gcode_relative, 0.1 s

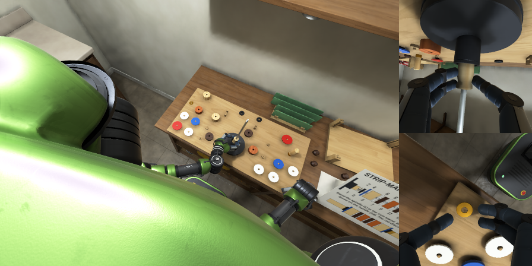R 368 -391 28, 0 0 -100, -64 77 0, 36, tips 0 -27 129, 12 27 131, -12 26 131. L 461 4 100, 79 -43 -44, 47 88 -2, 21, tips 0 19 144, 12 -20 146, -12 -20 146. Base. Camera 83 29 912, 35 20 -91, 50 -87 0

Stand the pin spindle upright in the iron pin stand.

T1 G91 G1 X0.0 Y0.0 Z0.0 A0.0 B0.0 C0.0 S36.3
T2 G91 G1 X0.0 Y0.0 Z0.0 A0.4 B0.2 C0.1 S24.0
T2 M100 (thumb) 0.0 1.5 0.2
T2 M100 (index) 0.0 -1.2 0.0
T2 M100 (middle) 0.0 -1.1 0.1
